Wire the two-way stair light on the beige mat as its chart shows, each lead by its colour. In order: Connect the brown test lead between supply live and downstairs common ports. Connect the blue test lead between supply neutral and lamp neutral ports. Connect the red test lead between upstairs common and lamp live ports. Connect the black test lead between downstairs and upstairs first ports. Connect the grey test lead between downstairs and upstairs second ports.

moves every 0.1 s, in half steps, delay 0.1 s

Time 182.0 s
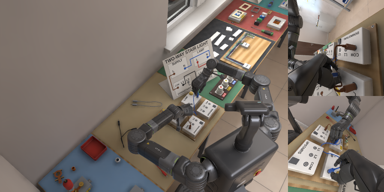C551 R583821513500600500421500439010t515529624i515564626m506543574r490540566l479539560e660771482 L557830478493584554401500487009t515470624i515436625m507457574r490459566l479461560e483773397

L494500519t500501500i499499500
L495500515
L497496512
L497488510488500499500
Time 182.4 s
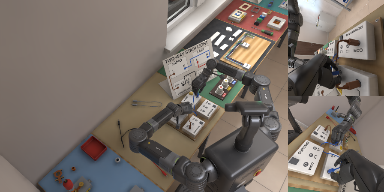C551 R583821512500600500421500439010t515529624i515564626m506543574r490540566l479539560e660771483 L556830482493584554401500487009t515471624i515437625m507457573r490460565l479461560e485774398

L496474507470500497500t499500501m499499502r500501501
L496462505454500495500
L498458501442500493500
L500460500440500491500i499498500m500500501
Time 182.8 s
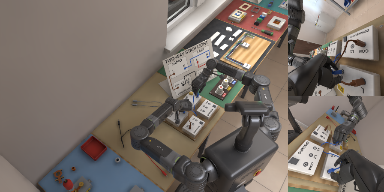C551 R583821513500600500421500439010t515529624i515564626m506543574r490540566l479539560e660771482 L556827482494592539401500487009t515470624i515436625m506456574r490460566l479461560e487771402

L503466497440500491500r500499500e557482554
L504476495456500493500i500500501m500501500
L501486496476502497500i500501500
Lm500500499
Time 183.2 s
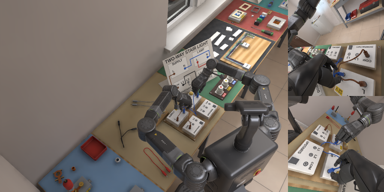C551 R583822513500600500421500439010t515529624i515564626m506543574r490540566l479539560e660771483 L556822481500600503401500487010t515471625i515435625m506456575r490460566l479461560e496768411

L499498498500500500500
hold
hold
hold
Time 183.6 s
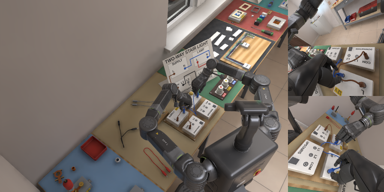C551 R583821513500600500421500439010t515529624i515564626m506543574r490540566l479539560e660771483 L556821481500600500401500487010t515471625i515436625m506456574r490460566l479461560e498768412

hold
hold
L501498496
hold
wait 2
